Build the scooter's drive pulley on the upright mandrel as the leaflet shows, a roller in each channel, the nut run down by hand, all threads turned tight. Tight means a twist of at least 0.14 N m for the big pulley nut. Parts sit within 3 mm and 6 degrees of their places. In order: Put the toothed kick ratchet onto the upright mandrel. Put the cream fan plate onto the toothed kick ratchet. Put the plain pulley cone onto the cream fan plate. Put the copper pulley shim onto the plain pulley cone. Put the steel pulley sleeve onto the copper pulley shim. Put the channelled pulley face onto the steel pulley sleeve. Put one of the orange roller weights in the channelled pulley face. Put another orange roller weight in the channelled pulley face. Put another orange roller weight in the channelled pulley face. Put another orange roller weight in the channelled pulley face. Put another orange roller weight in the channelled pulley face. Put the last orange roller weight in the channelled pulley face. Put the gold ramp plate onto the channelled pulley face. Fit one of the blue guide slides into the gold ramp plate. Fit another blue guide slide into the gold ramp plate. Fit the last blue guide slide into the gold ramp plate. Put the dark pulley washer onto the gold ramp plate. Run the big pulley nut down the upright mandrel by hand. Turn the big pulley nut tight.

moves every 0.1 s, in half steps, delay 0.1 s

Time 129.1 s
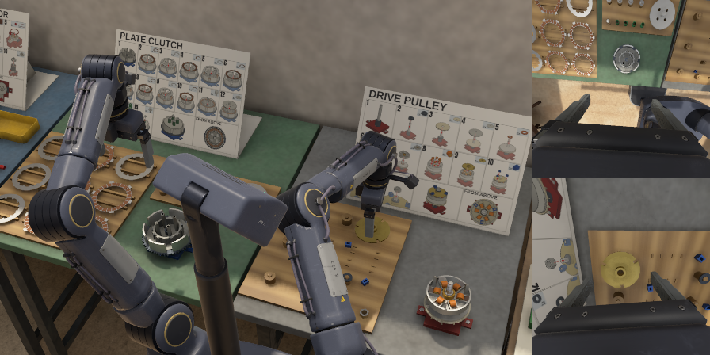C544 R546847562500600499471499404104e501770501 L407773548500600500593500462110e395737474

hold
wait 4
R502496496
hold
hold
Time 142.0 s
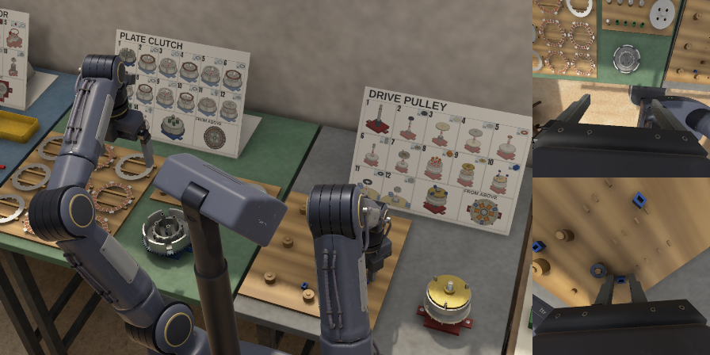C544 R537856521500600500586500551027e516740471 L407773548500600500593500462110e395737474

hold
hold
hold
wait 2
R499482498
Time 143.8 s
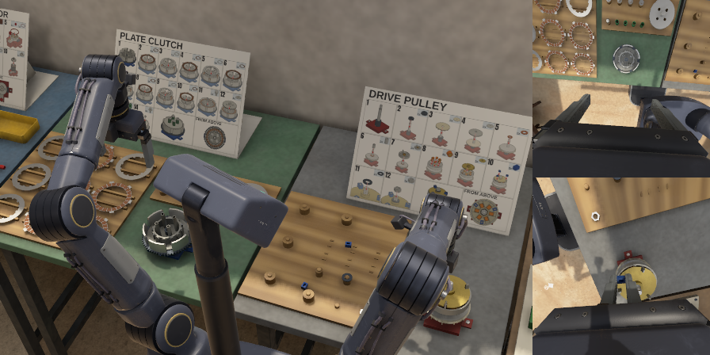C544 R570826492500600501551499586014e542734427 L407773548500600500593500462110e395737474

R535500470499472498500
R516502485499482498500
R505500493
hold
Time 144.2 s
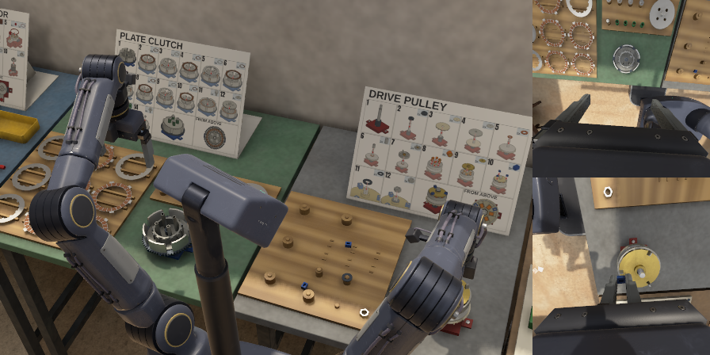C544 R576826486500600500536500593014e546736421 L407773548500600500593500462110e395737474

hold
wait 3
R500514500
R500526500
R500526500
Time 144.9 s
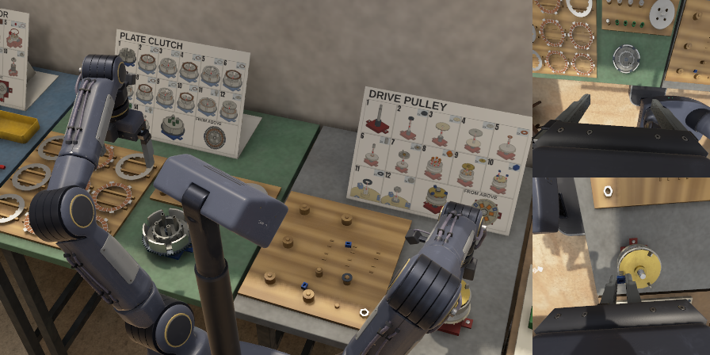C544 R576828486500600500536500593014e546735422 L407773548500600500593500462110e395737474

R499516498
R499512498
R499512498
R499512498
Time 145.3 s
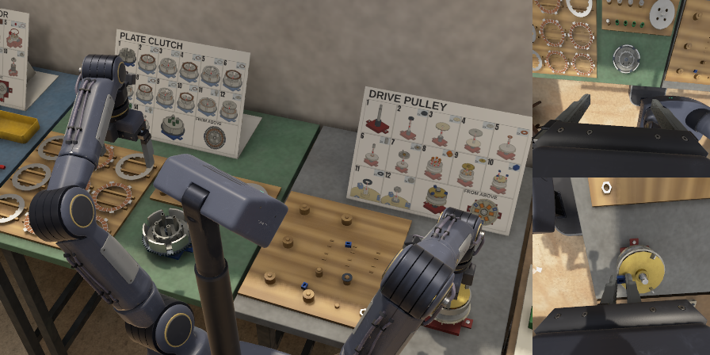C544 R576832486500600500536500593014e544734426 L407773548500600500593500462110e395737474

R500510497
hold
hold
hold
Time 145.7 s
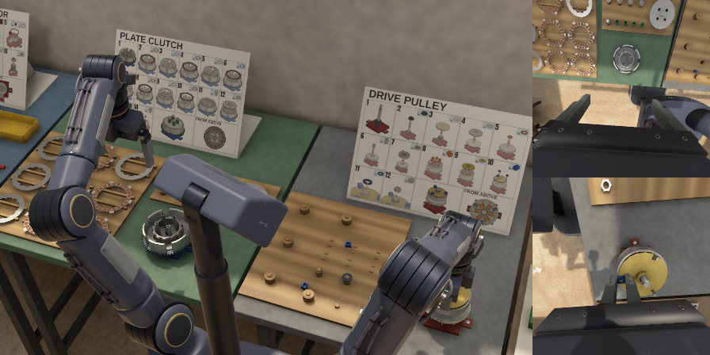C544 R576833486500600500536500593014e543734428 L407773548500600500593500462110e395737474

hold
R500500500500500500510
R500500500500500500507
hold
hold
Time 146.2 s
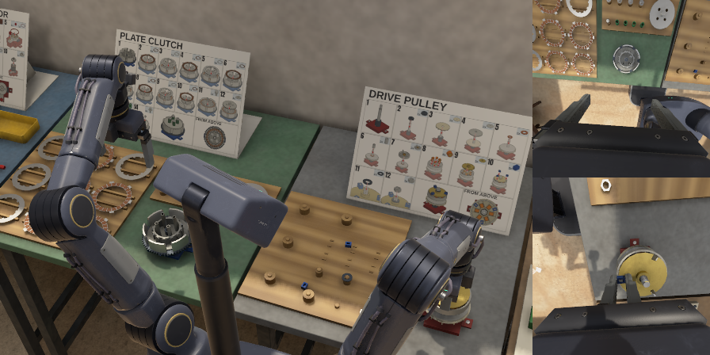C544 R576833486500600500536500593014e543734429 L407773548500600500593500462110e395737474

hold
hold
hold
hold
R500482497
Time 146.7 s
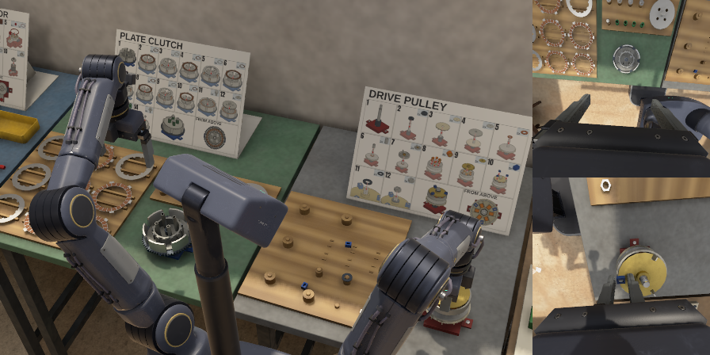C544 R576833486500600500536500593021e543734429 L407773548500600500593500462110e395737474

R494466499
R466464512501502502500
R436476525500504500500
R412494537500506500500
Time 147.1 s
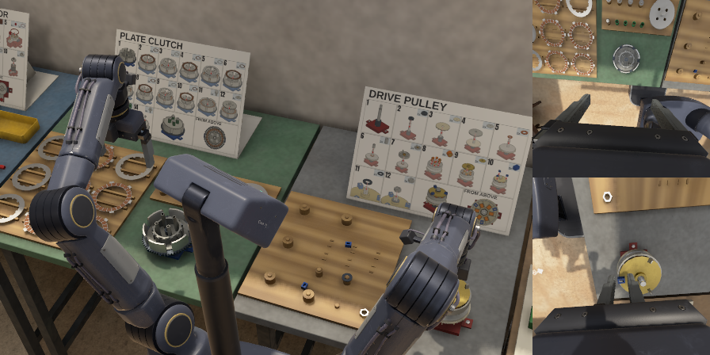C544 R572828488500600500537500593021e545735423 L407773548500600500593500462110e395737474

R400508541500506500500e467488536
R395516545498506501500e451484551
R397518543500506500500e447486555
R397522543501506502500e442490559
